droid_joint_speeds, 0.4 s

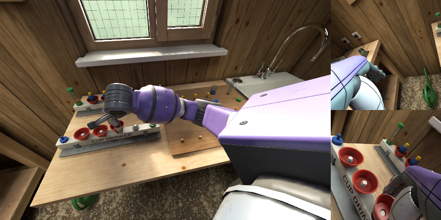R joints 70 37 -48 120 29 -95 55, 507 -122 83, 0 -1 -100, 100 0 0, 41, tips 16 18 124, 24 72 125, 7 75 125, -10 43 56. L joints 128 89 -63 121 91 -92 32, 400 361 341, 0 0 -100, -100 0 0, 96, tips 15 12 123, 21 -106 124, 4 -106 125, -13 -107 122. Torso joints 429. Base. Head -44 44. Camera 146 -57 474, 52 -50 -70, -69 -72 0

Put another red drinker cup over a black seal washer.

[-0.05, 0.01, -0.02, -0.02, -0.05, 0.06, 0.01, 0.73, 0.000, 0.000, 0.000, 0.000, 0.000, 0.000, 0.000, 0.000, 0.000, 0.000, 0.000, 0.000, 0.00, 0.00, 0.00, 0.00, 0.00, 0.00, 0.00, 0.00, 0.000, 0.000, 0.000, 0.000, 0.000, 0.000, 0.000, 0.000, 0.000, 0.000, 0.000, 0.000, 0.000, 0.000, 0.000, 0.000, 0.00, 0.00]
